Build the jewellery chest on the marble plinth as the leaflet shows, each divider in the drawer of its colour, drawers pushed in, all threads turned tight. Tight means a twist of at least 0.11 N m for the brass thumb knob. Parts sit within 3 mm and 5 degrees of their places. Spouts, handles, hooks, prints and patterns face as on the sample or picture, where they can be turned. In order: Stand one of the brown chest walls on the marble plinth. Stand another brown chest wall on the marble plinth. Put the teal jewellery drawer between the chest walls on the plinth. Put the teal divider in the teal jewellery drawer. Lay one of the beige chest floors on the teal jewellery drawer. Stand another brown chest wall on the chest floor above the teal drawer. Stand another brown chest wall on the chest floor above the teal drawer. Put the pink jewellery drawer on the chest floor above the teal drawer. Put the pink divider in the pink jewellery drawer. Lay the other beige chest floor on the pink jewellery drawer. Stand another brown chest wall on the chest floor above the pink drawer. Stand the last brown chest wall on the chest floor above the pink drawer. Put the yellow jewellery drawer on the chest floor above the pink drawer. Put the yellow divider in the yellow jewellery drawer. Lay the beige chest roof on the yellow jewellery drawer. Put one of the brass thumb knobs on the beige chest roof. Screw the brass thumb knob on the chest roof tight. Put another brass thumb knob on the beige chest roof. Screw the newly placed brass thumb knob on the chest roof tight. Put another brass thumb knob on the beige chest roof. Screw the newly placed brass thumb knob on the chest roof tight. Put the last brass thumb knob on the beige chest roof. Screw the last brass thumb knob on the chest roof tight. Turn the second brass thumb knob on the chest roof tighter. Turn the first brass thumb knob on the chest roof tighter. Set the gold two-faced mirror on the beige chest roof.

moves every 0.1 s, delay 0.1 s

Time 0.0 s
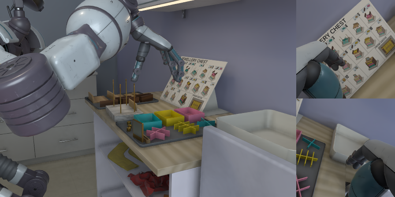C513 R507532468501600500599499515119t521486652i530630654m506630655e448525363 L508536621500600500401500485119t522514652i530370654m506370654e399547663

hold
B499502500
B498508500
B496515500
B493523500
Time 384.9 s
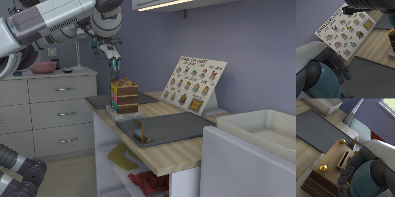C513 R456551586498600495543496410005t523545653i533565653m509576656e460461508 L433530650506600499400506508028t522466653i534417655m509418654e307518700

R497498498500493500500t500500499i500501500e496491498
R497497498500488501500i500501499m500501499
R496497498500481501500t500500499i500502499m500502499
R497498498500469500500t499496500i500506500m500505500e499491484
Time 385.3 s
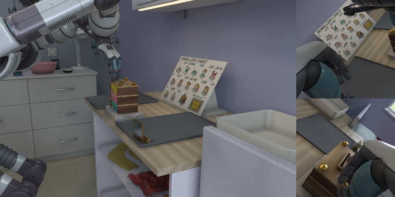C513 R455550585499600495554496416009t524544652i534568653m509577655e459459508 L432530650506600499400506508028t522466653i534417655m509418654e307518700

R498499498500457500500t498493501i500510500m500503500
R498499498500449500500t497492501i500511501m499500500e502490464
R498500497501446500500t498496500i500506501e508501452
R499501497501445500500t499500500i500501501
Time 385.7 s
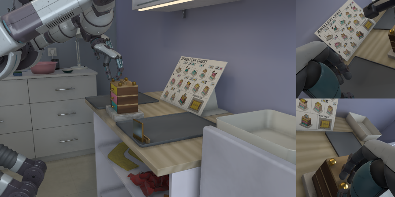C513 R455549585502600495592496461023t522537653i534579654m509580655e459456498 L432529650506600499401506508028t522466653i534417655m509418654e307518700

R500502497501446501500t500501500
R500501498501451500500e507514439
R499502498501458500500
R499502499501469500500
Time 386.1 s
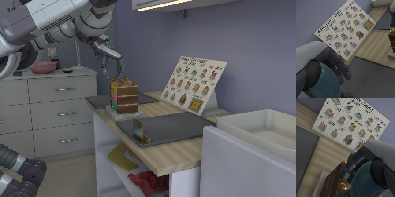C513 R455550584505600497595496530022t522537653i534579655m509579655e463460476 L433530650506600499401506508028t522466653i534417655m509418654e307518700

R500502499501479500500e501509471
R500501500501488500500
R499501500501494500500
hold
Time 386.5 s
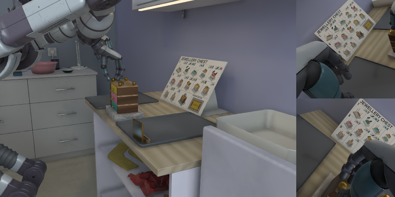C513 R455550584506600499584496553022t522537653i534579655m509579655e464464464 L432530650506600499401506508028t522466653i534417655m509418654e307518700

hold
Rt500499500m501499499
Rt500503500i500496500m501495499
R500500500500501500500t500504500i500495500m500495500
R500500500499502500500t500504500i500495500m500495500
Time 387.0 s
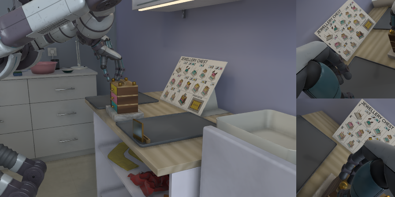C513 R455551584506600500584495554020t522537653i534578655m509578654e464464463 L432530650506600500400506508028t522466653i534417655m509418654e307518700

R500500500499502500500t500504500i500495500m500495500
R500500501500503500500t500504500i499500500m500495500
R500500500500506500500t500504500m500497500
R500500500500511500500t500504499i499496499m500498499
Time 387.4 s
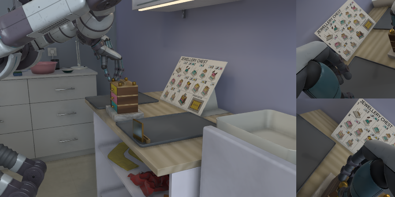C513 R455551584506600499586496552011t522542653i534573655m509572655e464464464 L432530650506600500400506508028t522466653i534417655m509418654e307518700

R500500501500518500500t501511496i499491497m499495497
R500500502500527500500t501515495i499489497m499493497e499492535
R499500502499534500500t502515495m499494497e505505541
R499500502499539499500t504517494i498490497m500494497
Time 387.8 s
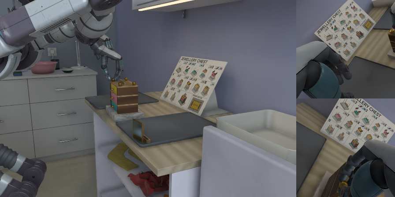C513 R455551584504600498596496529007t520543653i534572654m509569654e464462473 L432530650506600500400506508028t522466653i534417655m509418654e307518700

R500500502499540500500t505519493i497489496m500493496
R500500502499538500500t507519493e493492545
R500499502499535500500t509519493m499492496
R500499501498529499500m499491496
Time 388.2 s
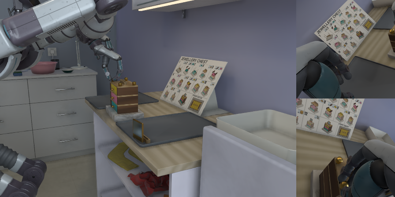C513 R455551584502600497597497476005t516545652i534570654m509570653e465464490 L433530650506600500400506508028t522466653i534417655m509418654e307518700

R501500501499521500500t511518494
R501500500499512500500
hold
R500500500
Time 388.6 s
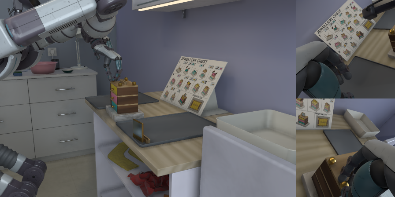C513 R455551585501600496585497447005t516546651i534570654m509571654e464464498 L432530650506600500400506508028t522466653i534417655m509418654e307518700

Rt512518494i497489496m499490495
hold
Rt505508498i499495498m500495498
Rt499500500i501500500m501500500
R500499500t499500500i500501500m501501500
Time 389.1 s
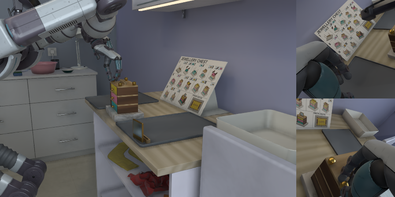C513 R455551585501600495585496447005t517545652i534571654m508570654e463464499 L432530650506600500400506508028t522466653i534417655m509418654e307518700

R500498500t500500499m500501500
R500497500t500500499i499501500m500501500
R500496500t500499500i499501500m500502500
R500495500t501495500i500505499m500506499
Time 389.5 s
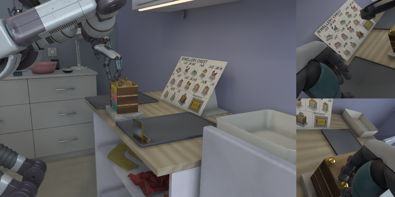C513 R455550585501600495585496447009t516544651i534573655m509573654e463464499 L432530650506600500400506508028t522466653i534417655m509418654e307518700

R500494500t503494501i500506499m500506500e497493499
R501492501500497500500i500505500
R503489501500493500500t503498502i500502501
R505489501500487500500t502499501
